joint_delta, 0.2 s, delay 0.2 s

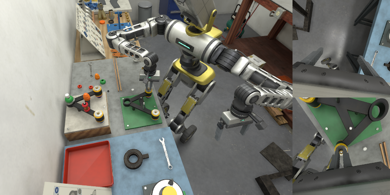R joints 79 27 -86 125 -98 95 52, 304 -55 101, 0 0 -100, 70 -71 0, 11. L joints 133 98 -113 129 -98 109 -92, 303 434 208, 13 22 -97, 87 -50 0, 110. Torso joints 324. Base. Camera 793 411 836, -45 -44 -78, -73 68 3

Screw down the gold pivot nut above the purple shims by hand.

R472499525499488523966489 B500500500
